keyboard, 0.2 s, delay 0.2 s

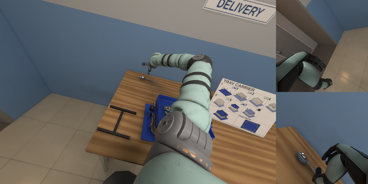R 167 391 718, 1 99 11, 12 -11 99, 14, tips 14 21 91, 15 58 92, 6 37 62. L -534 292 -245, 0 100 0, 85 0 -53, 32, tips 12 -17 105, 18 -62 105, 4 -62 106. Base. Head -56 35. Camera 514, 12 66 74, 98 -18 0

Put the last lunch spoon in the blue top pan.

R> d3 f16 w21 x1
